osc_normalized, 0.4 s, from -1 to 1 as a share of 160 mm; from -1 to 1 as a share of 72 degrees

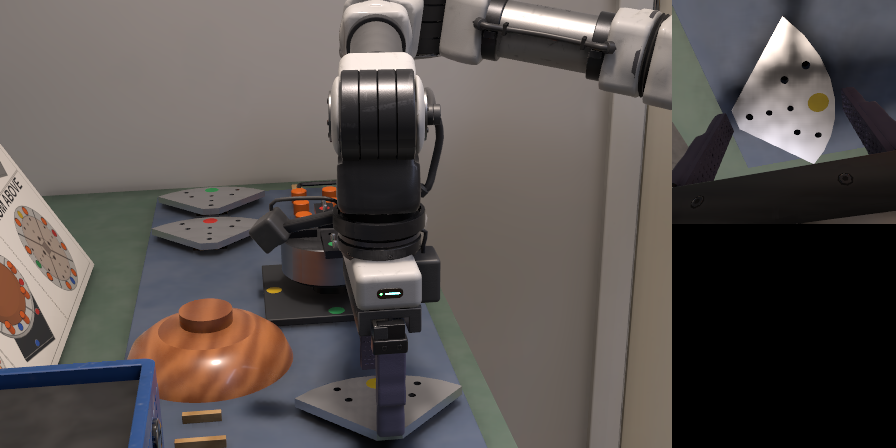R 604 239 40, 0 -1 -100, 15 -99 1, 95. Camera 589 959 446, 6 -94 -35, -100 -6 -3

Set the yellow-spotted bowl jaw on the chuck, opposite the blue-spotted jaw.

[0.000, -0.001, -0.049, 0.000, 0.000, 0.000, -0.73]
